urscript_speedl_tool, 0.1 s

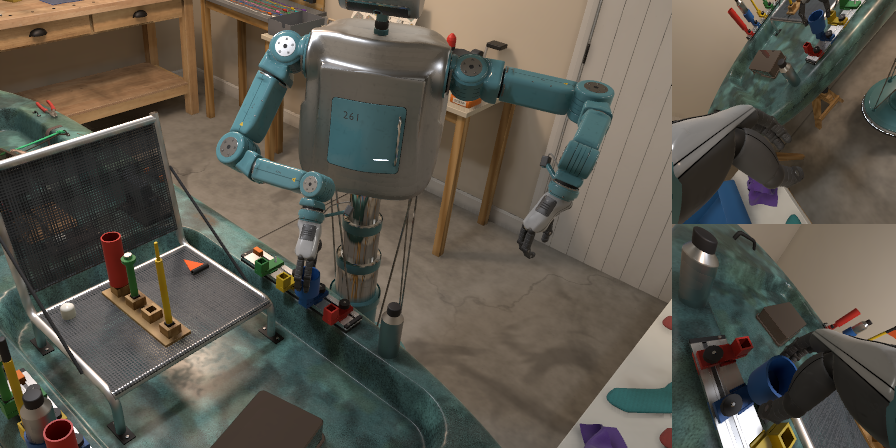R -6 976 1224, -1 100 -1, -24 -1 -97, 73, tips 15 3 124, 24 91 126, 6 91 126. L 519 818 1187, 25 95 19, 76 -31 58, 40, tips 15 -19 124, 24 -74 125, 6 -74 126. Base. Camera 1066, 4 55 83, 100 -6 0

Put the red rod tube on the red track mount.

speedl(in_tool([-0.001, 0.000, -0.131, 0.00, 0.00, 0.04]), a=5) # right
rq_move(81) # right
set_thumb([0.000, 0.022, 0.000]) # right
set_index([0.000, -0.016, -0.005]) # right
set_middle([0.000, -0.026, -0.005]) # right
speedl(in_tool([0.000, 0.000, 0.000, 0.00, 0.00, 0.00]), a=5) # left
rq_move(149) # left
set_thumb([0.000, 0.000, 0.000]) # left
set_index([0.000, 0.000, 0.000]) # left
set_middle([0.000, 0.000, 0.000]) # left
set_base([0.000, 0.000, 0.00])
